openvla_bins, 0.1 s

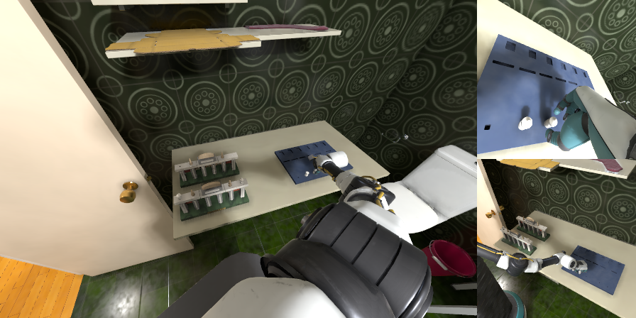R 453 63 932, 0 69 72, 22 -71 67, 18, tips 15 24 124, 15 70 125, 6 43 74, -10 40 66, -21 39 59. Base. Head -38 46. Camera 764, 0 -69 -72

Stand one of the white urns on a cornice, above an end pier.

128 128 129 128 128 128 36 128 130 128 128 126 128 128 128 128 128 128 128 128 128 128 128 128 128 128 128
